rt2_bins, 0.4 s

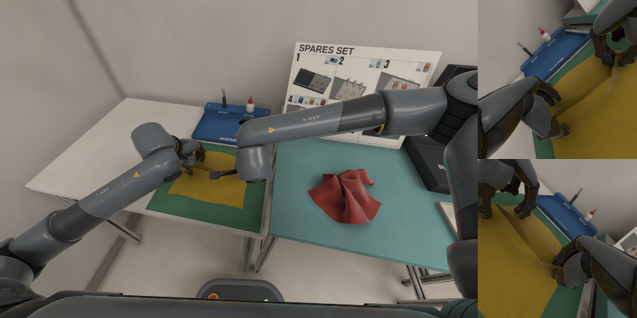R 465 5 769, 1 1 -100, 100 7 1, 0, tips 18 43 121, 25 59 124, 6 59 123, -14 43 56. L 495 166 779, -3 3 -100, -96 28 4, 50, tips 17 -14 124, 27 -81 125, 6 -81 125, -13 -40 67. Base. Head 2 50. Camera 127 2 1257, 64 2 -77, 3 -100 0

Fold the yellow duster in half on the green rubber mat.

0 128 128 128 128 128 128 255 128 128 128 128 128 128 128 128 128 128 128 128 128 128 127 128 127 127 96 128 128 128 128 128 128 128 128 128 128 128 128 128 128 128 128 128
